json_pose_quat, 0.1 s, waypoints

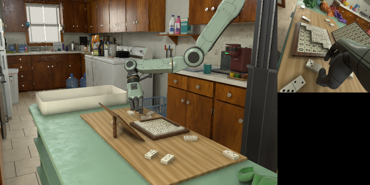R 541 -115 47, -15 3 -99, 22 98 -1, 16, tips 22 32 129, 23 81 130, 8 53 90, -13 49 80. Camera 816 1125 446, -20 -95 -22, -98 21 0
{"arm": {"position": [0.541, -0.115, 0.047], "rotation": [0.076, -0.111, -0.991, -0.005], "gripper": 0.016, "thumb": [0.022, 0.032, 0.129], "index": [0.023, 0.081, 0.130], "middle": [0.008, 0.053, 0.090], "ring": [-0.013, 0.049, 0.080]}}

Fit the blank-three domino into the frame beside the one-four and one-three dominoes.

{"arm": {"position": [0.527, -0.112, 0.037], "rotation": [0.075, -0.121, -0.990, -0.006], "thumb": [0.022, 0.031, 0.129], "index": [0.023, 0.081, 0.131], "ring": [-0.013, 0.049, 0.079]}}
